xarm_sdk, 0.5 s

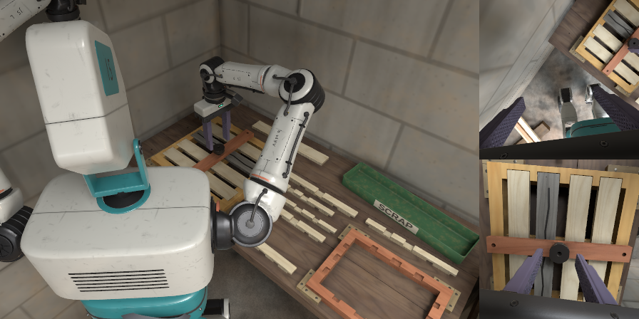R 493 -170 105, 0 0 -100, -65 76 0, 60. L 414 149 365, 0 0 -100, 0 -100 0, 128. Base. Camera -392 -208 858, 72 -3 -69, -4 -100 -1
right.set_servo_cartesian([493.5, -169.5, 104.5, -179.9, 0.1, -139.3])
right.set_gripper_position(400)
left.set_servo_cartesian([414.5, 148.8, 364.9, 180.0, 0.0, 0.0])
left.set_gripper_position(850)
base.move(0.0, 0.0, 0.0)

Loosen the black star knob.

right.set_servo_cartesian([492.5, -169.9, 72.6, -179.9, 0.1, -139.3])
right.set_gripper_position(347)
left.set_servo_cartesian([414.7, 148.7, 364.7, 180.0, 0.0, 0.0])
